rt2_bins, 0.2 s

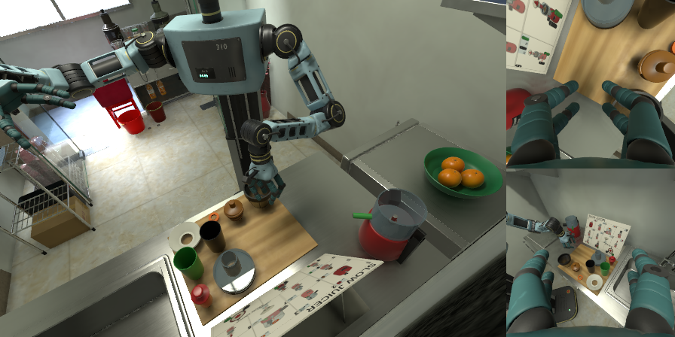R 527 -274 556, 17 88 -45, 97 -23 -10, 112, tips 19 -66 131, 19 66 131, -19 66 131, -19 -66 131. L 438 189 185, 25 10 -96, -41 -89 -20, 32, tips 19 23 131, 19 -25 131, -19 -25 131, -19 26 131. Base. Camera 894 287 825, -65 -19 -73, -15 98 -12

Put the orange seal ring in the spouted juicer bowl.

0 128 128 128 128 128 128 0 128 128 128 128 128 128 128 128 128 128 128 128 129 91 119 128 142 103 210 128 126 127 128 131 127 128 131 127 128 125 127 128 128 128
